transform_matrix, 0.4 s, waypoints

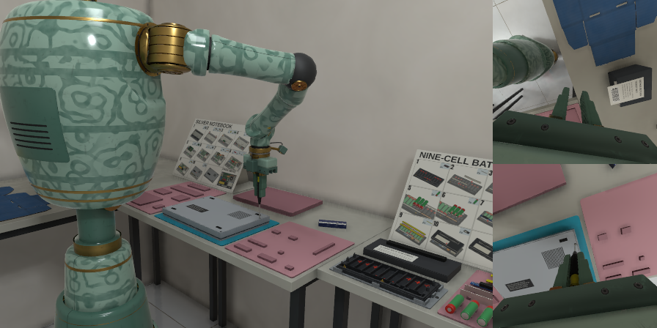R 388 -315 117, 2 -1 -100, -39 -92 0, 12. L 265 387 199, 1 0 -100, 76 64 1, 22. Base. Camera -789 -831 506, 88 42 -22, 43 -90 1
right matrix: 0.922 -0.387 0.019 0.388 -0.387 -0.922 -0.006 -0.315 0.019 -0.002 -1.000 0.117; gripper: 0.012
left matrix: -0.645 0.764 0.007 0.265 0.764 0.645 0.001 0.387 -0.004 0.006 -1.000 0.199; gripper: 0.022
base: 0.000 0.000 0.000

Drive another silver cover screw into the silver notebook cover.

right matrix: 0.196 -0.980 0.013 0.387 -0.980 -0.196 -0.010 -0.316 0.013 -0.010 -1.000 0.118; gripper: 0.000
left matrix: -0.645 0.764 0.004 0.264 0.764 0.645 0.001 0.386 -0.002 0.004 -1.000 0.200
